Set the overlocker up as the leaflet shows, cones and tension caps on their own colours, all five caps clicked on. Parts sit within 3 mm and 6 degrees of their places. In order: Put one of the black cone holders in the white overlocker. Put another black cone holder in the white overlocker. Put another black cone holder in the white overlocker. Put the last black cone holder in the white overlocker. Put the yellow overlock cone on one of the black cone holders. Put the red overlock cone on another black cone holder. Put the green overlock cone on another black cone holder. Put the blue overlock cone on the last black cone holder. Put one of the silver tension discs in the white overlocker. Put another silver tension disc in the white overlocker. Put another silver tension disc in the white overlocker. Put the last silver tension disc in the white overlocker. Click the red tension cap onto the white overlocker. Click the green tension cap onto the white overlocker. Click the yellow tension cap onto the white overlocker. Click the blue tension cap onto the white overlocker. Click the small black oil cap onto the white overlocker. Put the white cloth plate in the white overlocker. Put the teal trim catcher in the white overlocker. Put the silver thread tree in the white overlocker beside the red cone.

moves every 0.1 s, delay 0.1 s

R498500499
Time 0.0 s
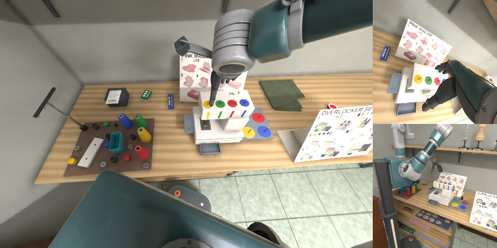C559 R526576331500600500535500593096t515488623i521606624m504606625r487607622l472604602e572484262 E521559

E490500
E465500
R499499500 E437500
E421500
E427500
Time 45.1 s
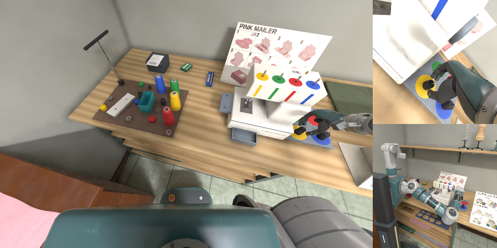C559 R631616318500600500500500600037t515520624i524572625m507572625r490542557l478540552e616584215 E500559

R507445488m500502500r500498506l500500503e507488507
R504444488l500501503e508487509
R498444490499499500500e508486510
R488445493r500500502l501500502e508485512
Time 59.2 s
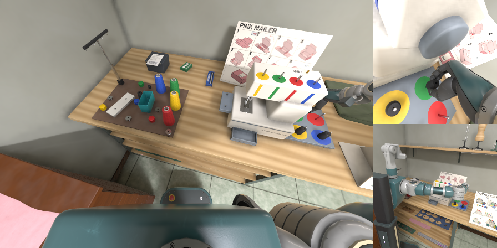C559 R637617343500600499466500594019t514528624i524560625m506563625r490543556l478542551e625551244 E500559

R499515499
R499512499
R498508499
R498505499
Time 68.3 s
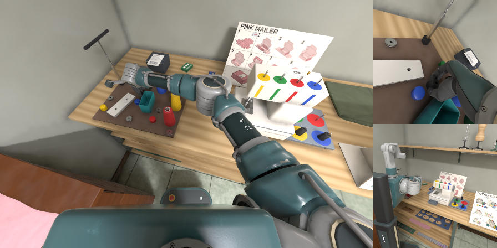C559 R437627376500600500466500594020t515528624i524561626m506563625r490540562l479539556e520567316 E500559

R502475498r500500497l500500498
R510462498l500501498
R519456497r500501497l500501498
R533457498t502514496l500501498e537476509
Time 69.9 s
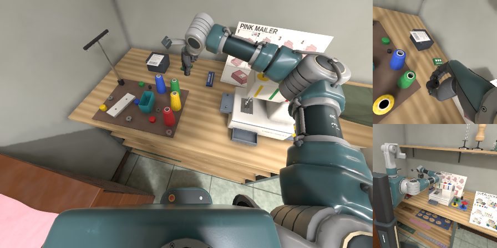C559 R504593383500600499479501598019t515528624i524561625m506563625r490543556l478541551e576551313 E500559

R556498507500505500500e530501483
R557498505500505500500e532500480
R557498503500505499500
R556497501500505499500
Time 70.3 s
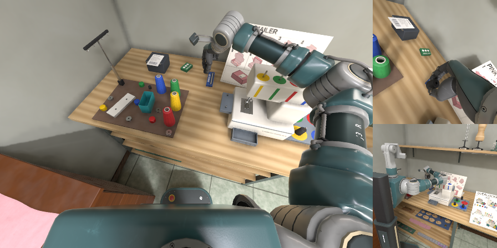C559 R528593386500600499487501599019t515528624i524561625m506563625r490543556l478541551e589551306 E500559

R556496499501505500500
R556498497500505500500
R557497496500504500500e524499476
R556496495500504499500e522497476
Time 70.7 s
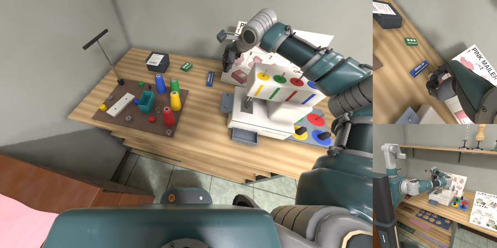C559 R551592386500600499494501600019t515528624i524561625m506563625r490543556l478541551e601551296 E500559

R556497493500504499500e521500474
R556497492500504500500e519500476
R557498491500504500500
R556498490500504500500
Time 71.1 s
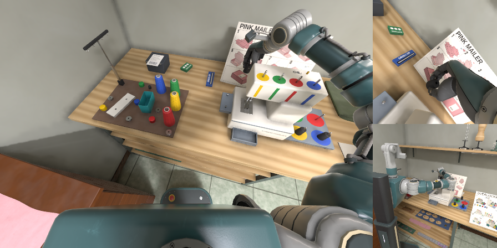C559 R576591384500600500499500600019t515528624i524561625m506563625r490543556l478541551e610551286 E500559

R555498489500503499500
R555498488500503500500
R555499486500504500500
R555501484500504500500
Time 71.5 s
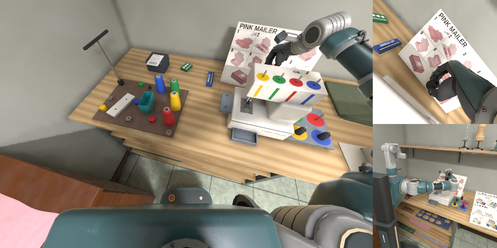C559 R596591381500600499504501600019t515528624i524561625m506563625r490543556l478541551e616552276 E500559

R553502481500503499500
R552504478500504499500e510498478
R551505476500505500500
R549506472500505500500
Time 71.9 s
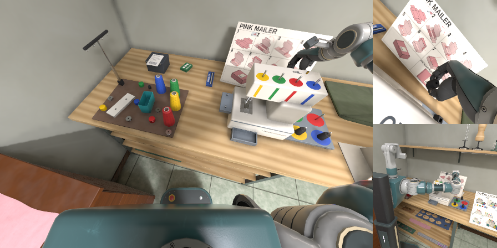C559 R622592372500600499510501599019t515528624i524561625m506563625r490543556l478541551e620552267 E500559

R546509469500506500500
R543511465500507500500
R540513462500507499500
R536513461500507499500
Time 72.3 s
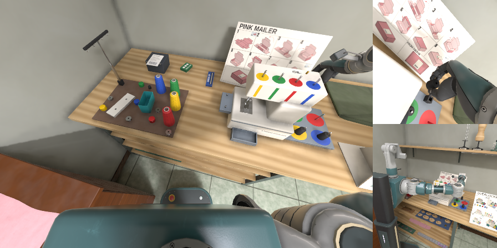C559 R642597359500600499519501598019t515528624i524561625m506563625r490543556l478541551e623552256 E500559

R532514461500508500500
R527514464500508500500
R522514468500507500500
R516512474500505500500
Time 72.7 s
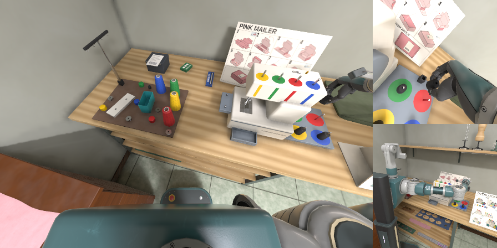C559 R654602346500600499529501596019t515528624i524561625m506563625r490543556l478541551e625551243 E500559

R513512479500504500500
R507512487
R503511493500501500500
R500506498
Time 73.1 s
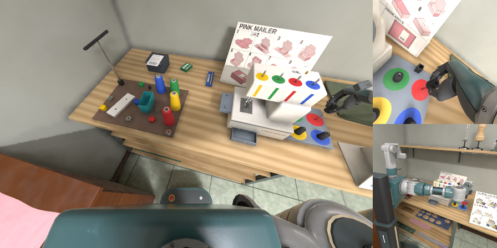C559 R660608337500600500534500594019t515528624i524561625m506563625r490543556l478541551e626550237 E500559

hold
hold
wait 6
R497499499
hold
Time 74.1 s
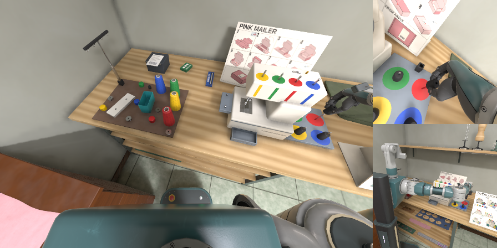C559 R660609337500600499534501594019t515528624i524561625m506563625r490543556l478541551e626550236 E500559

hold
hold
R498501498
R497504498
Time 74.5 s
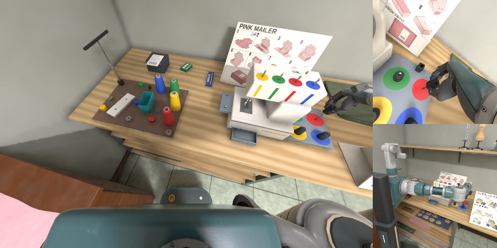C559 R660610337500600499534501594019t515528624i524561625m506563625r490543556l478541551e626550236 E500559

R498505498
R498506499
R499507499
R498507499
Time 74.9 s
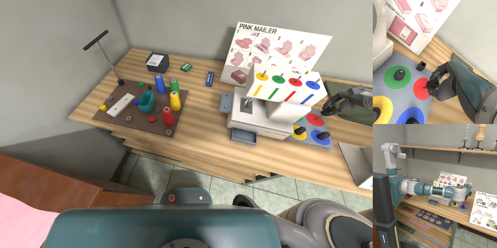C559 R660612336500600499534501594019t515528624i524561625m506563625r490543556l478541551e626550236 E500559

R498504499t503514496i498492497m500495498
R498501499
hold
hold
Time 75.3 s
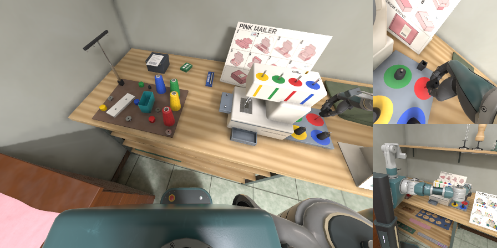C559 R660614336500600499534500594019t516528624i524561625m506563625r490543556l478541551e626550236 E500559

R498506499
R498512499
R498517500
R498517500
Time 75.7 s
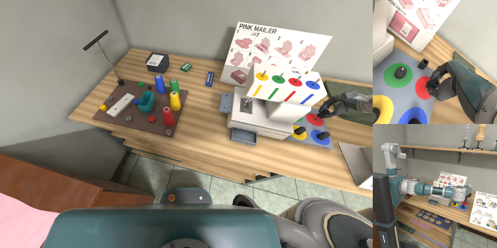C559 R660618336500600499534501594019t516529624i524561625m506564625r490543556l478541551e625550237 E500559

R498515500
R498513499
R498508499
R498505499
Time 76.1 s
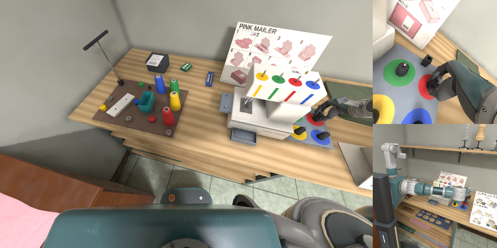C559 R660624336500600499534501594019t516528624i524561625m506564625r490543556l478541551e625551239 E500559

hold
Rt501514497
hold
hold
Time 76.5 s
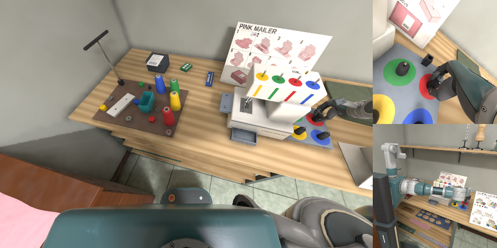C559 R660625336500600500534500594019t515528624i524561625m506563625r490543556l478541551e626551239 E500559

R498501500t501507498i499496499m500497499
R498502500t501500500i500500501m500499500
Rt501499500i500501500m500501500
R499498499t501499500i500502500m500502500
R499486499t500499500i500503500m500503500
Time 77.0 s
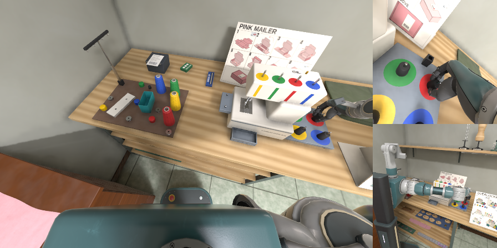C559 R660625337500600499534500594022t515526625i524561626m506564625r490543556l478541551e626551239 E500559

R498473501t500498500i500503500m500503500
R493462509t500493500i500510500m500508500r500498504l500499503
R488457519500499500500t500488500i500515500m500513500
R482459531500498500500t500484500i500519500m500517500r500498507l501498506
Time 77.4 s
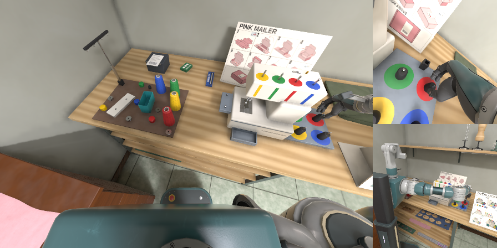C559 R659616338500600500534500594029t515524625i524566625m506569625r490543556l478541551e626550238 E500559

R477464538500497500500t500489500l500499504
R472470541m500506500l500500502
R468474541500498500500r500500502l500500502e495501536
R463479539r500500502e494498535
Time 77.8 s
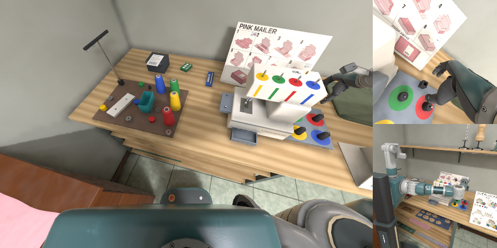C559 R651602351500600499531501595060t515510625i524584626m506585625r490541563l478539557e625552249 E500559

R458483537501500499500r500500502
R454488533500501499500r500500502l501500501
R451491530500502500500l501500501
R448493526
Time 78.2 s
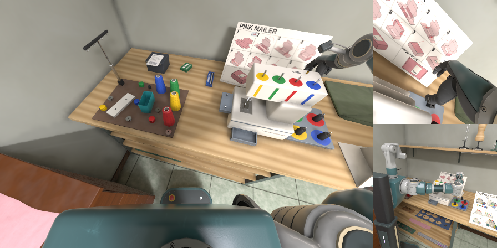C559 R633594369500600499531501595062t515509625i524585625m506585625r490541565l478539558e621552263 E500559

R446494523501502500500l500500501
R445495521
R444496519500501500500e487496528
R444496516500501500500
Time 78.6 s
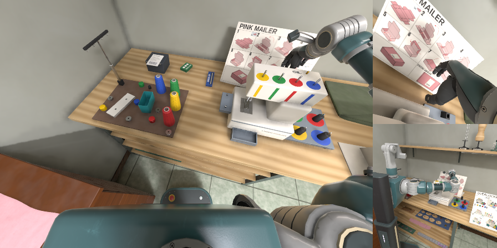C559 R612592379500600500533500594062t515509625i524585625m506585625r490541566l479539560e617552274 E500559

R443495513
R442495510
R442495508
R442495505
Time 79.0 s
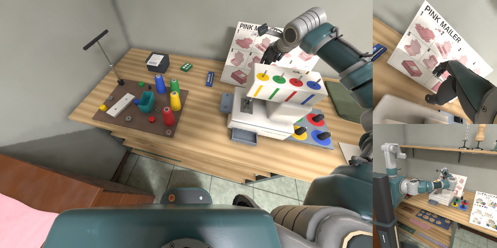C559 R588590385500600500534500594062t515509625i524585625m506585625r490541566l478539560e610551285 E500559

R442495501e482497523
R441496496e481496521
R442496491e482496519
R443497486e482499518
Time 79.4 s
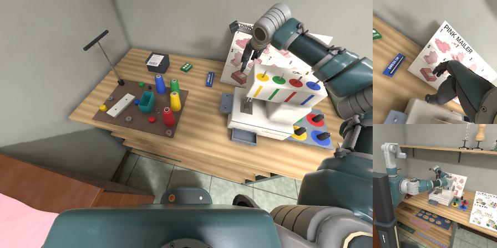C559 R564589386500600500534500594062t515509625i524585625m506585625r490541566l478539560e603550294 E500559

R444497483e482499517
R444499479500499500500
R445500477e480498516
R446502476e476498518
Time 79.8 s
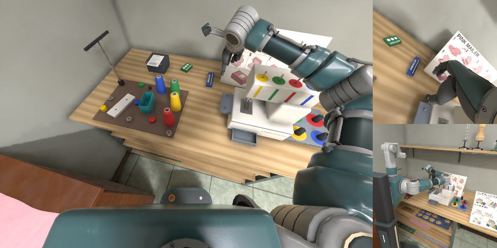C559 R541589380500600500534500594062t515509625i524585625m506585625r490541566l478539560e595550301 E500559

R446503477e473500519
R445505478e471502519
R446507479e467501519
R447509480
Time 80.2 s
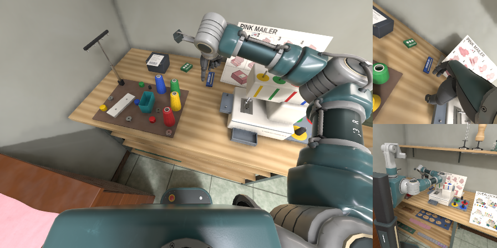C559 R519590370500600500533500594062t515509625i524585625m506585625r490541566l478539560e584549309 E500559

R450509482
R455509484500501500500
R461509486
R468509489
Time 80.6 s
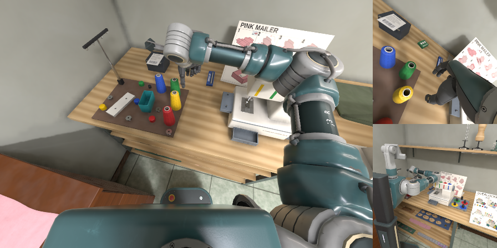C559 R500592364501600500534500594062t515509625i524585625m506585625r490541566l478539560e570549316 E500559

R474510491
R483511494
R491510497e495504501
R497506498e500500500
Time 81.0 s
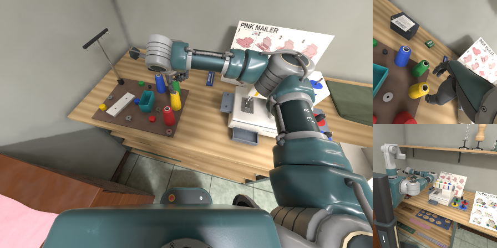C559 R488596359501600500534500594062t515509625i524585625m506585625r490541566l478539560e560552319 E500559

hold
hold
hold
R497508497t500502500i500497500m500497500
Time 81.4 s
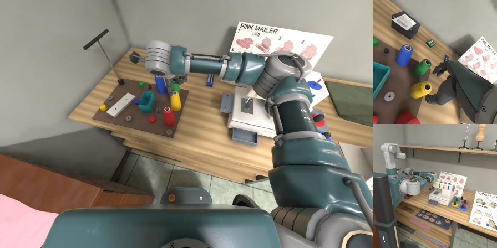C559 R487599359501600500534500594062t515509625i524585625m506585625r490541566l478539560e560553319 E500559

R496517495t500504500i500495500m500495500
R496522496
R498520498500500501500t500504500i500495500m500495500
R499518499t500504500i500495500m500495500
